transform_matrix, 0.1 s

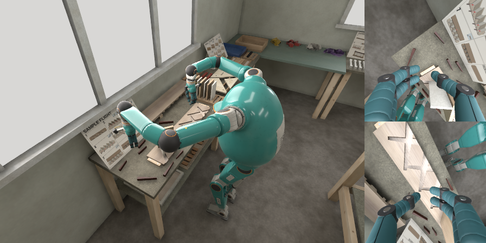R 405 -61 225, -2 4 -100, -89 46 3, 18, tips 0 -18 146, 12 17 146, -12 17 147. L 466 474 252, -1 1 -100, 80 -60 -1, 22, tips 0 20 145, 12 -19 146, -12 -19 146. Base. Camera -166 988 1064, 40 -65 -65, -86 -52 -1
right matrix: -0.459 -0.888 -0.020 0.405 -0.888 0.458 0.035 -0.061 -0.022 0.034 -0.999 0.225; gripper: 0.018; thumb: 0.000 -0.018 0.146; index: 0.012 0.017 0.146; middle: -0.012 0.017 0.147
left matrix: 0.595 0.804 -0.007 0.466 0.804 -0.595 0.007 0.474 0.001 -0.009 -1.000 0.252; gripper: 0.022; thumb: 0.000 0.020 0.145; index: 0.012 -0.019 0.146; middle: -0.012 -0.019 0.146
base: 0.000 0.000 0.000

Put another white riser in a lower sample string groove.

right matrix: -0.442 -0.897 -0.024 0.402 -0.897 0.441 0.023 -0.093 -0.010 0.032 -0.999 0.225; gripper: 0.019; thumb: 0.000 -0.018 0.145; middle: -0.012 0.018 0.147
left matrix: 0.595 0.804 -0.007 0.466 0.804 -0.595 0.008 0.474 0.002 -0.010 -1.000 0.252
